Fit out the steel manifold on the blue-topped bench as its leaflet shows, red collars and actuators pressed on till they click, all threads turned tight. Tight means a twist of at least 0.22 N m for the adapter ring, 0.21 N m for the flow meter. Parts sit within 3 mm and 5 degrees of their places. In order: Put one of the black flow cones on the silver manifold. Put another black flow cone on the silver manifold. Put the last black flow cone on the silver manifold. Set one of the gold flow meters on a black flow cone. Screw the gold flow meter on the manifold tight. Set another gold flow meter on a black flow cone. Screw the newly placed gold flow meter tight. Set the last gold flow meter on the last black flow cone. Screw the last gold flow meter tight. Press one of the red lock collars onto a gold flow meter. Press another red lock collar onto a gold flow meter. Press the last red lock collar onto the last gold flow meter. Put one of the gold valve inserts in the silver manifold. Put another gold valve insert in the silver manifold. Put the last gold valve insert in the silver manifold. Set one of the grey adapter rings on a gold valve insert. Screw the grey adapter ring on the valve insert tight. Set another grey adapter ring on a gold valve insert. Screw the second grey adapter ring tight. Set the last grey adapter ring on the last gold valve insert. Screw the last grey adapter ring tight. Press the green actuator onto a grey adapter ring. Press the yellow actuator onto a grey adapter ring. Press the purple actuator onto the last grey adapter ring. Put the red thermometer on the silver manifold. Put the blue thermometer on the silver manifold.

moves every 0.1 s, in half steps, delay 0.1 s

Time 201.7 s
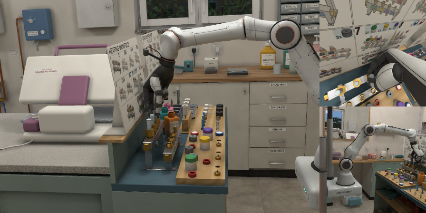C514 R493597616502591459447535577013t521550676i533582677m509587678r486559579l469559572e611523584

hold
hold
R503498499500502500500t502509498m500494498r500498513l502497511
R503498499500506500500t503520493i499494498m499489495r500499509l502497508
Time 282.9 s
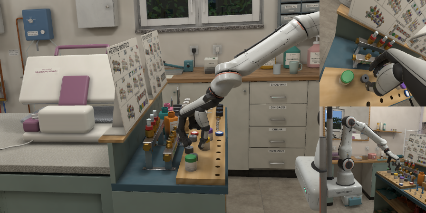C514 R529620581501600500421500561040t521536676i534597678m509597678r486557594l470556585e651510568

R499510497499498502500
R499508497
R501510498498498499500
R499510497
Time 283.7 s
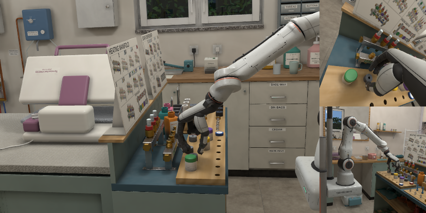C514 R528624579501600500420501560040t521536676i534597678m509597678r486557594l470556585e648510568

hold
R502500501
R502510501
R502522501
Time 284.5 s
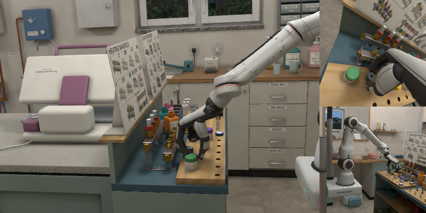C514 R528629579501600500420501560040t521536676i534597678m509597678r486557594l470556585e645511568

hold
R502498501499502502500t500502500i500498500m500498500
Rt500504500i500496500m500495500
R502500501500502500500t500504500i500496500
Rt500504500i500496500m500495500
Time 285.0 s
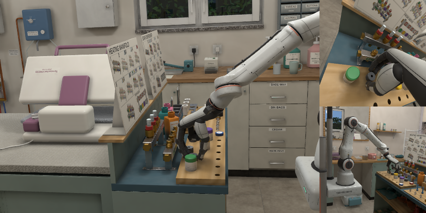C514 R528629579500600500420500560034t521539676i534594678m509594678r486557594l470556585e645511568

R501498503500502500500t500504500i500496500m500495500
Ri500496500
R502498501500502500500i500499499m500499499r500500499
Rt501510497i499497499m500496498r500501496l501500497
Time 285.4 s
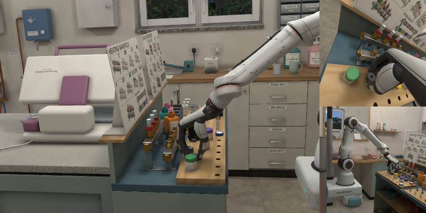C514 R528629580500600500421501562028t522541677i534590678m509590678r486557594l470556585e645511568

R500498500500502500500t501518495i499494498m500493497r500500496l501501496
R500492500t501518495i499493498m500492497r500500496
R502474501t500511497i499494498r500500496l501501496
R499454502r500500496
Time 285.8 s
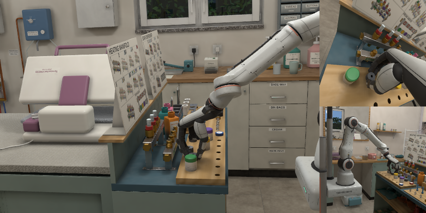C514 R528628580501600500422501563026t522544676i534590677m509591678r486557590l470557581e646511568

R485434505500506500500t500512497i499494499r500500496l501501497
R465426507500510500500m499493498r499501496l500501497
R440424509500518500500t501515496i499493498m499492497r499501496l500501497
R423426513501524498500t501517495i499492498m499491497r499501496l500501497
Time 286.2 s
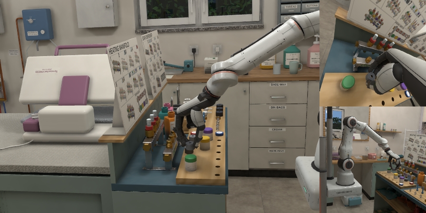C514 R522614581500600500426500567026t522543676i533589678m509590678r486558584l470558577e645511568

R423440513501522498500t501518495r500501497l500501497
R433456511500520500500r500501497l500501497
R462490508r500502498
R488518504501504503500
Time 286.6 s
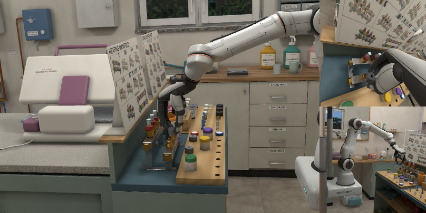C514 R506602583501600499437501578025t522543676i534589678m508590678r486559580l469559573e631514567

R501520503
Rt500510498i499495499m500494498r499502499
R502498501
hold
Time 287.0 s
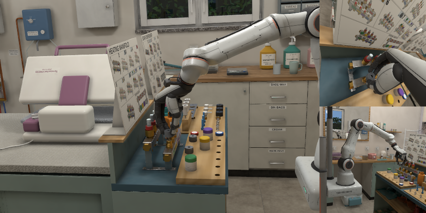C514 R506606583500600500438500579026t522543676i533589678m508590678r486561579l469559572e630514567

R502500501i500496498
R502510501500500504500t500510497m500495498
R504520502500500506500
R504522502i499496499
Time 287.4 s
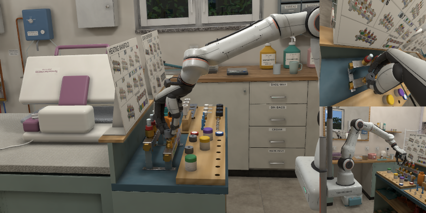C514 R506607583498600500438499578026t522543676i534589677m508590678r485561579l469559572e631514567

R502520501498500504500t500511497i499495499m500494498
R502524501t500512497
R504524502m500493498
R504516502
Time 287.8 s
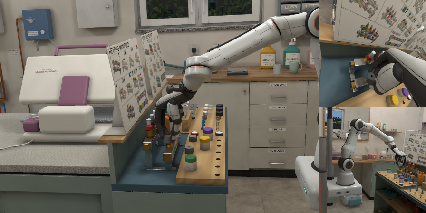C514 R506612583496600499438498578026t522543676i534589677m509590678r485561579l469559572e630514567

R502504501
Rt500513497i499494499
Rt500515496i499493498m500492497
R502500501500506500500t501517495i499492498m500490496
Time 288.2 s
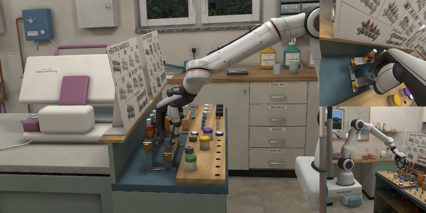C514 R506614583496600499438498578026t521543676i534589678m509590678r485561579l469559572e630514567

R502500501498534499500
R502500501496564498500t501516496m500491497
R500500500496578500500i498493498
R502500501497584503500
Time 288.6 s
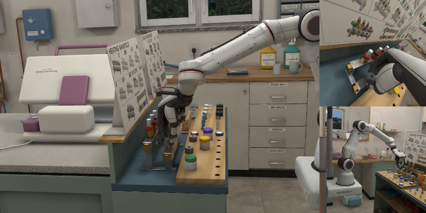C514 R506614583495600499474500596025t521543676i534589678m509590678r485561579l469559572e620517564

R502500501496590505500
R503502499493594506500t501515496i499494498m499492497
R503502499495592507500
R503502499498590506500t502514496
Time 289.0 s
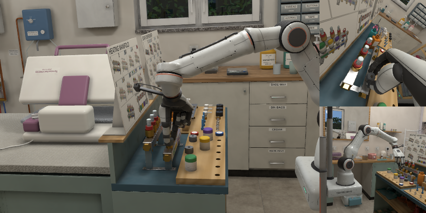C514 R505614584489599501542503591025t521543676i533589678m509590677r485561579l469559572e604527562

R503502497498586504500
R501502498498584504500
R501502498499580502500t501516496
R501502498497572501500
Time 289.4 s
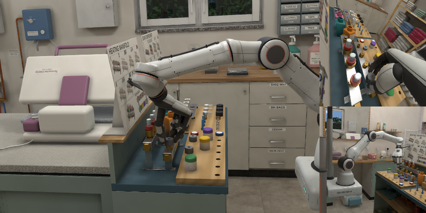C514 R506614584490599510588505548026t522543676i533589678m509589677r485561579l469559572e589540564

R500502500497542501500
R500502500497514501500
hold
hold
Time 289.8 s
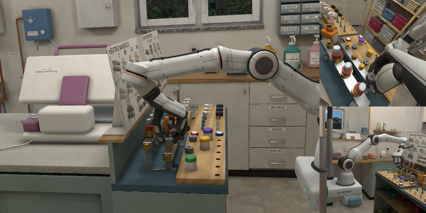C514 R506614584491599511595505531025t522543676i533589678m508589677r485561579l469559572e584545566

Rt500508498i500497499m500496499
Rt501500500i500500501m500499500
R500502500499498502500t500499500i500501500m500501500
R502500501500490500500t500498500i500502500m500502500
R502498501500464500500t499498500i500502499m500502500
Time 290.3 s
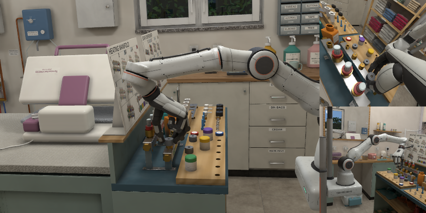C514 R506614584491599510594505534029t522541677i534591678m509591677r485561579l469559572e585545565

R502496501500436500500
R504492500499418497500t500499500
R504490502500408496500
R501492503500406496500
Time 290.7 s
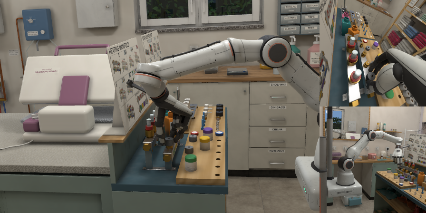C514 R505614583490599503560504580032t522540677i534592677m509593677r485561579l469559572e598531562

R501492503500406496500
R502492501500406494500r501500500l499500500
R504492502502406494500
R504494502501406498500
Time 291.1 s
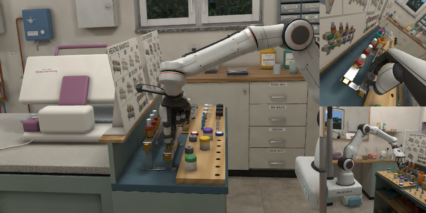C514 R506614583495600497502503600032t522540677i534592677m509593677r486561579l468559572e611522563

R504496502500408500500
R503496503502412501500r499500500l501500500
R504494502501422503500
R503494503500452504500
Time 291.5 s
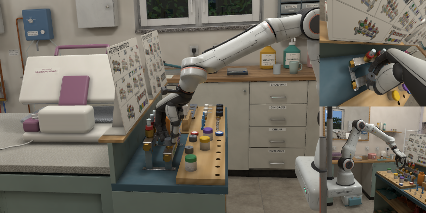C514 R506614583501600496433504574032t522540677i534592677m509593677r486561579l468559572e629514568

R503494503m500499499
R502496501m500499500r500500501l501500501
Rr500499502l501499502
hold
hold
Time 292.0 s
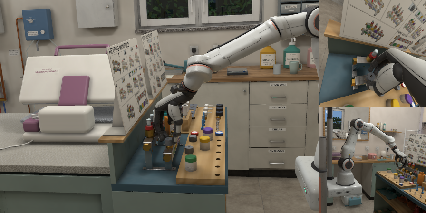C514 R506613583499600495428503570032t522540677i534592677m509592677r486560581l469559574e631513568

Rt499504500i500497501m500497501r500497513l501497511
R502498501500508500500
R502500501498538499500t499501500i500502500m501500500l501498508
R503500499498568499500t501504499i499501499m500499499r500500501l501500501
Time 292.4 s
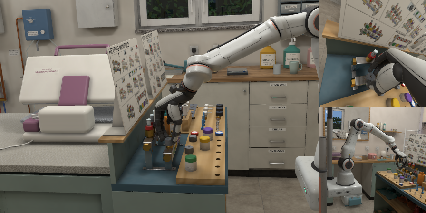C514 R506613584498600495438503578029t521541677i534591678m509592679r486557594l469555584e629514567

R501500498500586500500t502508498i499498499m500497498r500500496l501501496
R501500498501592503500t501511497i499496499m500495498
R501502498498594504500t501514496i499494498m500493497r500500496l501501496
R503502499498596504500r500500496l501501497
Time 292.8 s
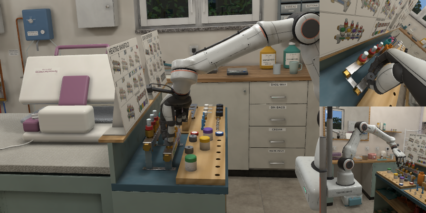C514 R506613583493600497492503600026t521544676i533591677m509591678r486557590l470556581e619518564

R503502499498596504500t502514496i499493498m499491497r500501496l501501497
R501502498500596504500t503515496r500501496l500501497
R501502498501594503500t503516496i499493499r500501496l500501497
R501502498499590502500r500501496l500501497
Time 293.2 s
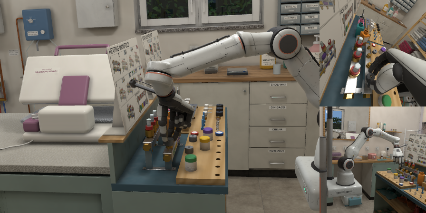C514 R505613583488599505567504574025t521545676i533590677m508591677r486558585l470558576e597532562

R500504500497584501500t501515496r500501496l500501497
R500504500497574501500t501512496m500492497l500501497
R500504500497544501500t500510497i500494498m500493497r499502498
R502504501497516501500t500509498i500495499m500494498
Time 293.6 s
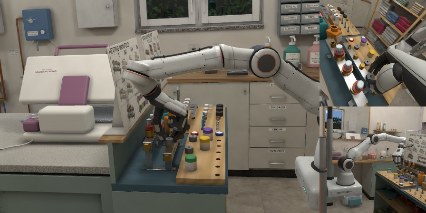C514 R505613583490599511594506533024t521545676i533590678m508591678r486559581l469559573e586543565

R502504501498502499500r499502499
hold
Ri499496499r500501499
Rt501507498i499497499m500496499
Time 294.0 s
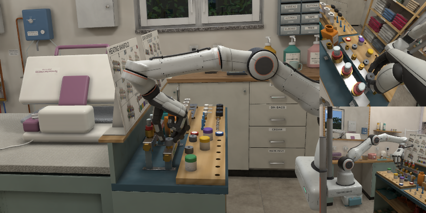C514 R505613583491599511595505530025t521544676i534590678m509591677r486561580l469559572e584545566

R502502501t500502500i500499500m500499500
R502502501498492499500t500499500i500501500m500501500r500499500
R502502501500466500500t500499500i500501500m500501500
R504502502501436498500t500498500i500502500m500502500
R504498502499418497500m500502500
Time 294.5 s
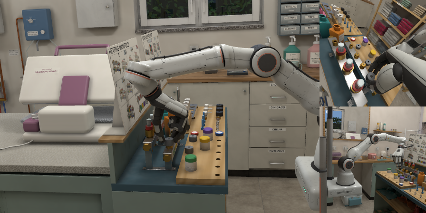C514 R505614583490599508584504553029t521542676i534592678m509593678r486560580l469559572e590539564

R504496502499412497500i500501500r500501500
R504494502500408496500
R504494502500406496500
R501496503500402494500t500499500m500499500r500499502l501498503
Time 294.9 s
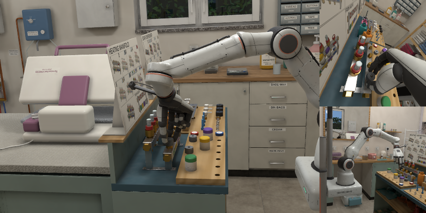C514 R505614583491600499531503595031t521541676i534593678m509594678r486560580l469559572e606525562

R502496501502402494500t500498500r499500505l501497504
R504496502502406496500r500498505l501498507
R504496502501406498500r500499503l500499505
R504496502500412500500r500500503l500499505
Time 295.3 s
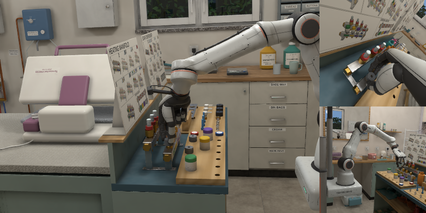C514 R506614583499600496460504592033t521539676i534593678m509593678r486559585l470556579e623516566

R504494502501420503500r500500503l500500502
R503494503500450504500l501500502
Rm501500500r500499502
Rr500499502l501500501
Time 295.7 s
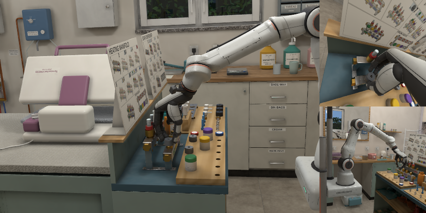C514 R506613583500600495428503569033t521539676i534593678m509593678r486558589l470556581e631514568

Rr500499502
Rm500501500r500499502l500500501
hold
Rt500501500i500499500m499500500r500500503l500499502
Rt501507498i499497499m499496499r500500502l501500501
R502498501500520500500t500502500i500498500m500498500r500500502l501500502
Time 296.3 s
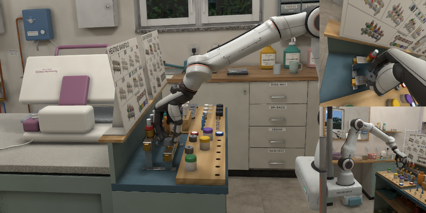C514 R506613583499600495428503570032t521540676i534593678m509594678r486557592l469555584e631513568

R503498499500556500500t501503500i500499500m500499500l500500501
R501500498499580502500t501512497i499494499m500495498r500500498l500500498
R501500498499590502500t503523493i498489497m500490496r500500496l501500496
R503500499499594502500t503523493i498489497m500489496r500500496l501501496
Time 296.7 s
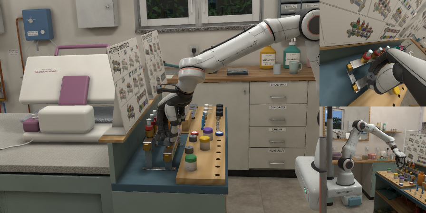C514 R506613583495600496474503597025t521545676i533590678m509591677r486557591l470556582e621517565

R503502499498596504500t503521494r500500496l501501496
R502502501498596504500t502518495r500500496l501501496
R503502499498596504500t502517495i499491497m499491497r500501496
R503502499500594504500t502515496i499492498r500501496l500501497
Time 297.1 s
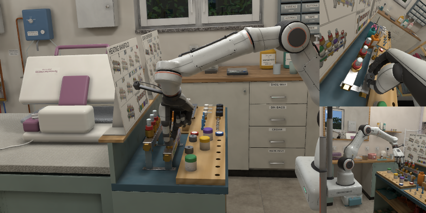C514 R505613583489599500537504593024t521545676i533590678m509591677r486557587l470557578e608524563

R503502499501592503500t502514496i499493498m500493498r499501496l500501497
R501504498499588502500t502513497r499501496l500501497
R500504500497582501500t502512497i499494498m500494498r499501497l500501497
R501504498497560501500t502511497r500502498l500501498
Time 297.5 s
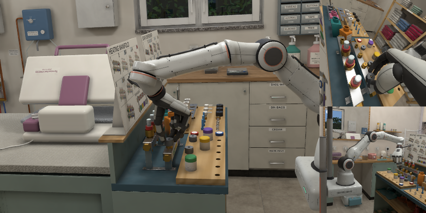C514 R505613584489599510591506542024t521545676i534590678m509591677r486558581l470558574e587542564

R501504498498528499500t502510497i499495498m500495498r500502498
Rt502509498i499495499l500501499
Rr499502499
R502502501t501511497
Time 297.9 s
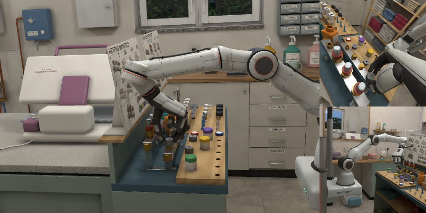C514 R505613584491599511595505531025t522544676i534590678m509591677r486561580l469560572e584545565

Rt500506498i499497499m500497499r500501500
Rt500501500i500500499m500500501r501499500
R502502501500482500500t500499500i500501500m500501500
R504502502500450500500t500498500i500502500m500502500r500499500
R504500500499426497500
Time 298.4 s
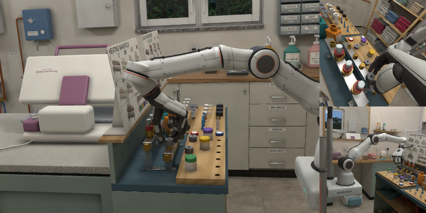C514 R505614584490599509588505547029t522542676i534592678m509593677r487560580l469560572e588541564

R504496502499414497500
R504494502500408496500
R504494502500406496500i500499500
R502496501500404494500
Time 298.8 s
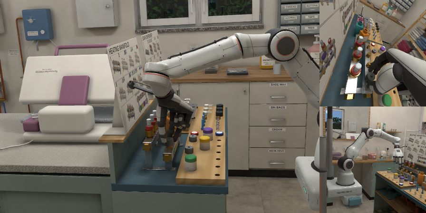C514 R505614583490600501547504588031t522542676i534593678m509594677r486560580l469560572e599530562

R502496501502404494500
R502496501502404496500
R504494502501406498500
R504494502500410500500
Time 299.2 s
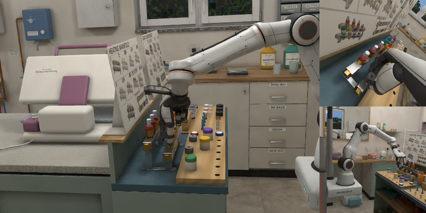C514 R506614583498600496468503595030t522542676i534592678m509594677r486560580l469560572e621517565

R504494502501414503500
R503494503501436503500
R503494503500470504500
hold
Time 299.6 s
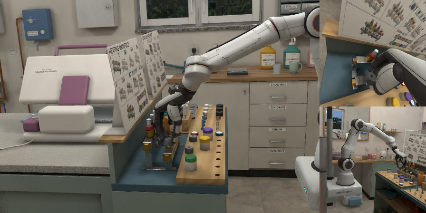C514 R506613583500600496428503570030t522542676i534592678m509594677r486560580l469560572e631514568

R504498502499500502500m500499500
hold
hold
Rt499502501i500497501m500496501r500497514l501496512
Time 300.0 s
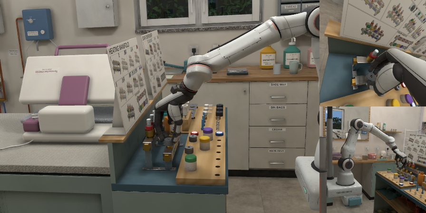C514 R506613583499600495428503570030t522542676i534592678m509593677r486560580l469560572e632513568

R502498501500508500500t500508498i499496499m500496499r500498512l501496511
R502500501500538500500t501518495i498492498m499492497r499500506l501498506
R503500499498570499500t501515496i499494498m499494497r500500496l501501497
R501500498499586502500t501514496i499493498m500493497r500500496
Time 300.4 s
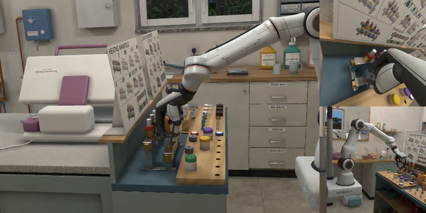C514 R506613583497600495450503587025t521545676i533590678m509591677r486558589l470556581e627515566

R501500498499592502500t502515497i499492498r500501496l501501497
R503500499499594502500t502515496i499492498m500492498r500501496l500501497
R502500501498596504500l500501497
R503500499500596504500t502513496i499493498m499493498r500501496l500501497
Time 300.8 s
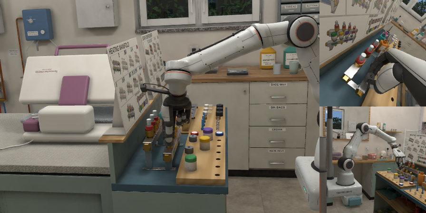C514 R506613583492600498510503599025t521545676i534590678m509591677r486558585l470558577e615520564

R501502498500596504500t502511497i499495498m500495498r499501496l500501497
R501502498498592504500t502509498i499496499l500501497
R501502498499590502500t501507498m500496499r499502498l500501498
R500502500499584502500
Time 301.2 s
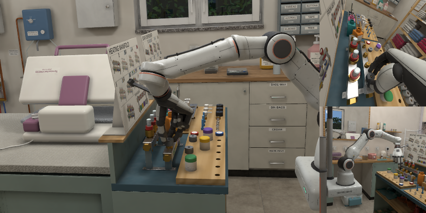C514 R505613583488599507578505562026t521544676i534590678m509591678r486559580l469559573e593536563

R500502500497576501500r500502499
R500502500497546501500i499496499
hold
R503502499498502499500
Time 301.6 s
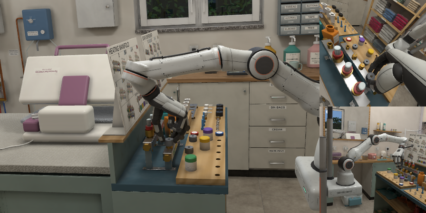C514 R505613584491599511595506531026t521544676i534590678m509591678r486561580l469560572e585545565

hold
hold
Rt501506499m500497499
R502500501500492500500t500502500i500499500m500499500
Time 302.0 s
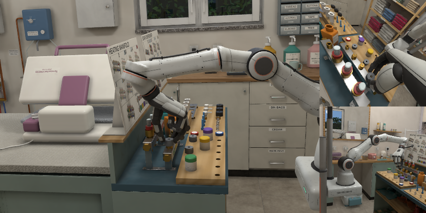C514 R505613584491599511595505530026t521544676i534590678m509591678r486561580l469560572e584546566

R502500501500464500500t500499500i500501500m500501500
R504500502500436500500t500499500i500502500m500502500
R504500502499420497500t500498500i500502500m500502500
R504498502500412496500
